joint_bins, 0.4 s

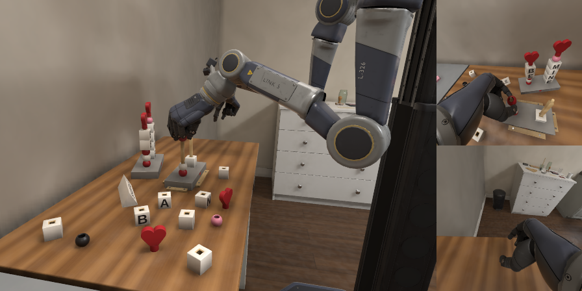R joints 33 16 -36 92 -34 -98 114, 465 -375 122, 38 -15 -91, -36 -93 0, 27, tips 15 17 124, 15 76 126, 6 43 74, -10 40 66, -21 39 60. L joints -3 7 -25 104 -16 -71 68, 488 47 142, 20 -40 -89, -86 -50 3, 10, tips 16 -29 124, 16 -65 125, 7 -44 67, -10 -42 60, -21 -41 54. Torso joints 665. Base. Camera 262 718 321, 18 -94 -28, -98 -19 2

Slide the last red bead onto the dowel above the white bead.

128 128 128 128 128 128 128 73 128 128 128 128 128 128 128 128 128 128 128 128 128 128 128 129 116 130 102 120 165 136 0 128 128 128 128 128 128 128 128 128 128 128 128 128 128 128 128 128 128 128
